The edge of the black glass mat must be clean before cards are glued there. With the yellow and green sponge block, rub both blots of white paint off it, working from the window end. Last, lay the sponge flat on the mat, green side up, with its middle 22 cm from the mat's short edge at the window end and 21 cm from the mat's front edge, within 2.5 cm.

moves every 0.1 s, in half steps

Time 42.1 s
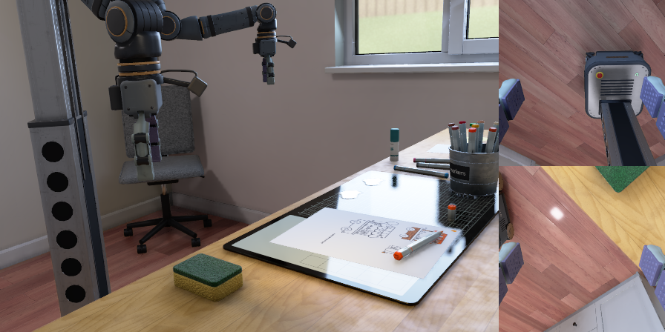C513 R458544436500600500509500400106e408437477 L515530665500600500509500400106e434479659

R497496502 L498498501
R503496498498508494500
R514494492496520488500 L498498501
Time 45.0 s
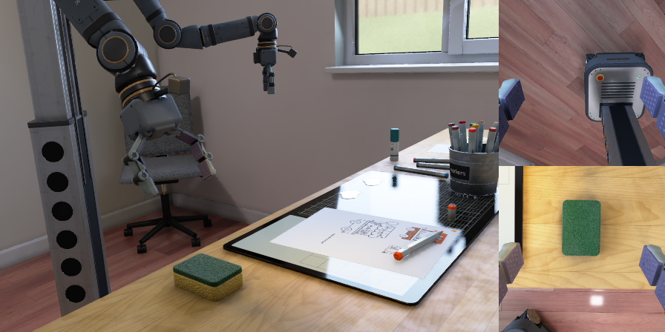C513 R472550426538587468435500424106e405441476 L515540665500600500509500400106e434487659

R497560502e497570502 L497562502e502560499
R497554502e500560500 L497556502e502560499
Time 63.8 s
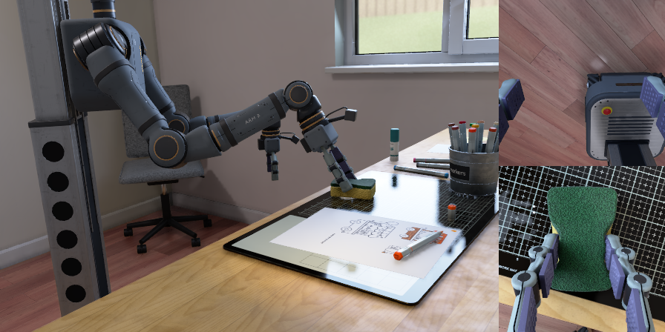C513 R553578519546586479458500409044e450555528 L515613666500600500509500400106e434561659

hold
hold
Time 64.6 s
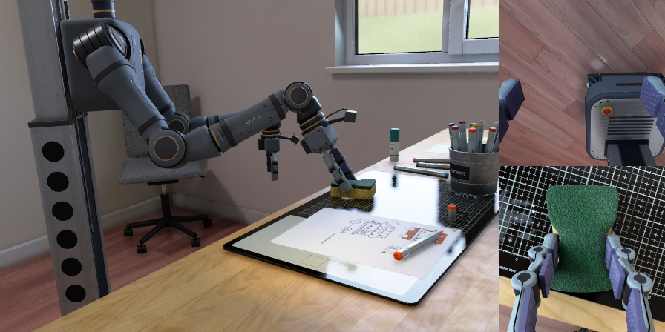C513 R553578519546586479458500409044e450555528 L515613666500600500509500400106e434561659

hold
hold
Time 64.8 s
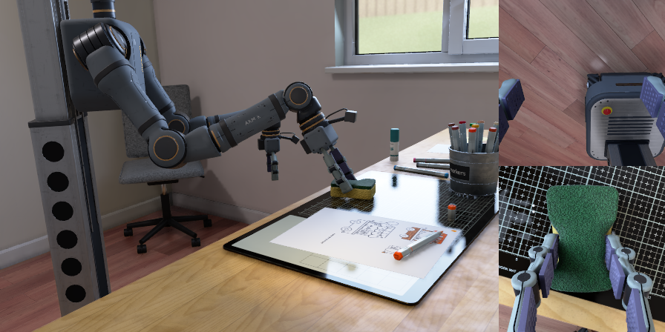C513 R553578519546586479458500409044e450555528 L515613666500600500509500400106e434561659

hold
hold
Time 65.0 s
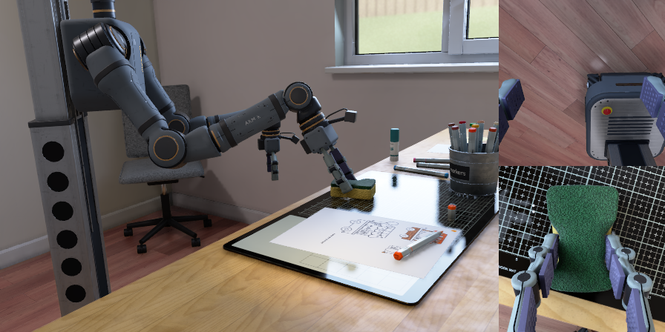C513 R553578519546586479458500409044e450555528 L515613666500600500509500400106e434561659

hold
hold
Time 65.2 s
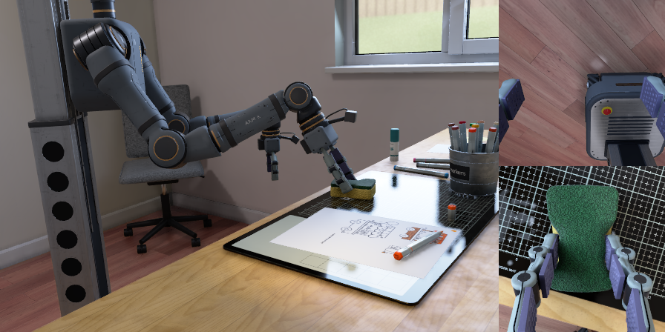C513 R553578519546586479458500409044e450555528 L515613666500600500509500400106e434561659

hold
R504502492
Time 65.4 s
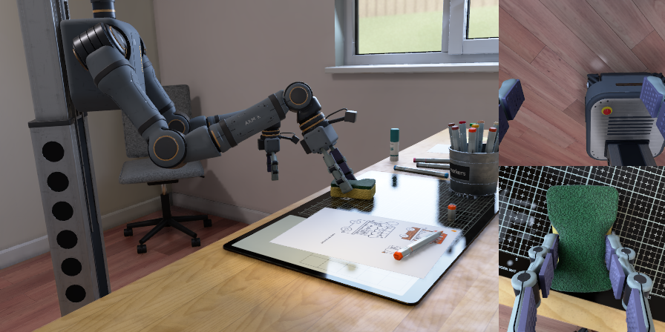C513 R553578519546586479458500409044e450555528 L515613666500600500509500400106e434561659

R509502485
R514502482
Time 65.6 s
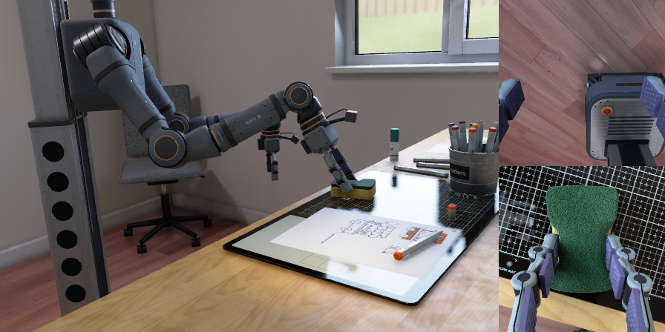C513 R553578519546586479458500409044e450554528 L515613666500600500509500400106e434561659

R513502484
R506504495
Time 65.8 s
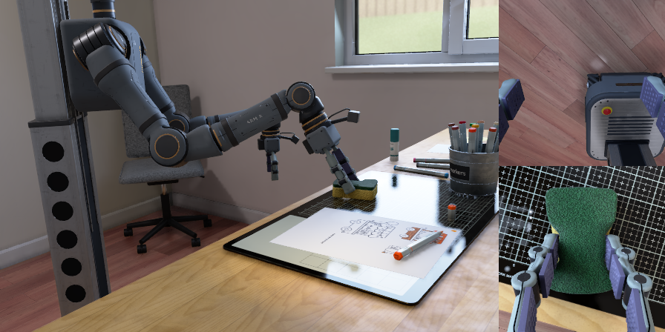C513 R554578518546587479458500409044e451554528 L515613666500600500509500400106e434561659

R495502507
R485502517
